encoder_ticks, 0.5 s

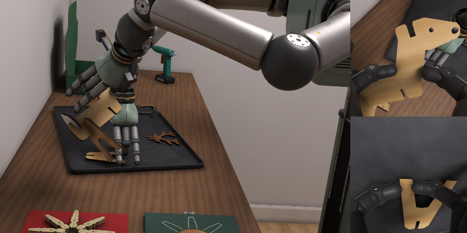R joints 93 -3 -125 63 -52 22 62, 596 42 12, -3 14 -99, -17 98 14, 11, tips 0 -18 129, 23 94 136, 0 11 131, -23 96 135. L joints 73 50 -59 89 -71 9 161, 647 185 223, 27 -60 -75, -84 -52 11, 29, tips 0 25 130, 23 -79 145, 0 -22 131, -23 -79 145. Torso joints 726. Base. Camera 598 1364 554, -10 -95 -30, -99 8 8
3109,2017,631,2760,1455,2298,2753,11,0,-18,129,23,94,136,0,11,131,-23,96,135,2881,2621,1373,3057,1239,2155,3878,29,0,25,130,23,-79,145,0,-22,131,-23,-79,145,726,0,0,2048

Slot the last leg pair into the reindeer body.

3157,2084,685,2894,1444,2246,2793,0,0,-10,125,23,88,139,0,-1,125,-23,94,136,2881,2621,1374,3059,1239,2154,3879,15,0,14,124,23,-78,145,0,-4,121,-23,-79,145,726,0,0,2048
